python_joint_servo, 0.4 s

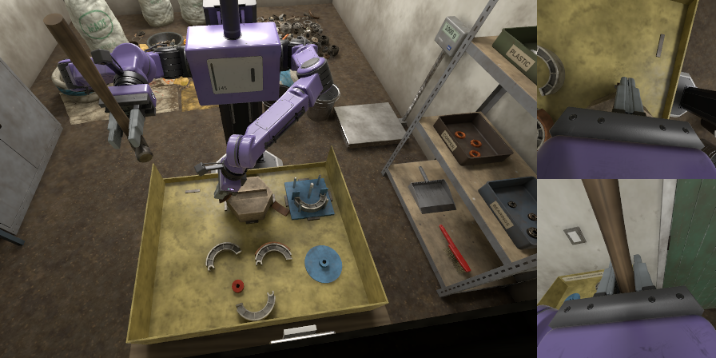R joints 114 58 98 111 -115 -74 -98, 626 -224 380, 99 2 -14, 2 -100 0, 26. L joints 110 3 66 57 115 77 -68, 590 -84 80, 0 -42 -91, -100 -1 0, 0. Torso joints 648. Base. Camera 1005 16 756, -56 7 -83, 12 99 0
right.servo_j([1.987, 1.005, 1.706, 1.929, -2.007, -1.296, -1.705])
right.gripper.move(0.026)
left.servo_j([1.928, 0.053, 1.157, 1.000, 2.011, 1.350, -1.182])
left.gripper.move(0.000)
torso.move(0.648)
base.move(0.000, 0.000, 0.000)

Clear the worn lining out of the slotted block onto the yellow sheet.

right.servo_j([1.990, 1.008, 1.708, 1.931, -1.999, -1.300, -1.708])
right.gripper.move(0.017)
left.servo_j([1.910, -0.003, 1.164, 0.944, 2.008, 1.351, -1.173])
left.gripper.move(0.005)
